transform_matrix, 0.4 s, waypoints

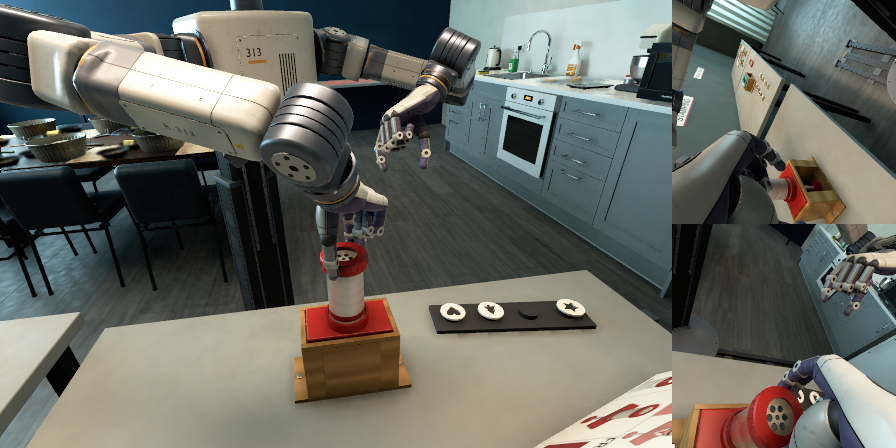R 553 -183 242, -1 0 -100, -42 91 0, 61, tips 15 8 124, 23 84 125, 8 84 125, -10 43 56, -22 41 51. L 466 51 301, 35 -29 -89, 64 77 0, 39, tips 15 -10 124, 15 -84 125, 6 -44 74, -10 -40 66, -22 -39 60. Base. Camera 874 -459 509, -69 56 -46, 66 75 -6
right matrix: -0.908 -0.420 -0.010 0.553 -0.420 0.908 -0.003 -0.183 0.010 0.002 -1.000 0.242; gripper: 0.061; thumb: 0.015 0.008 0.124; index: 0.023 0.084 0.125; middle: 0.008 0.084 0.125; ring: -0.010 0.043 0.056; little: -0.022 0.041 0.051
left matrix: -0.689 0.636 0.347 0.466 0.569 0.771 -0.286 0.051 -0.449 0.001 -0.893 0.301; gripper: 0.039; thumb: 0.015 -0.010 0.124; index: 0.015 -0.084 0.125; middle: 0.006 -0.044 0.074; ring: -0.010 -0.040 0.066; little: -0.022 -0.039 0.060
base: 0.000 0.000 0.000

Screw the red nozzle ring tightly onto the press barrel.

right matrix: -0.930 0.368 -0.006 0.553 0.368 0.930 0.004 -0.181 0.008 0.002 -1.000 0.241; gripper: 0.045; thumb: 0.016 0.025 0.123; index: 0.022 0.077 0.125; middle: 0.008 0.075 0.124; ring: -0.011 0.042 0.057; little: -0.021 0.041 0.052
left matrix: -0.696 0.628 0.347 0.467 0.562 0.778 -0.282 0.051 -0.447 -0.001 -0.895 0.300; thumb: 0.015 -0.009 0.124; little: -0.021 -0.039 0.058
base: 0.000 0.000 -0.001
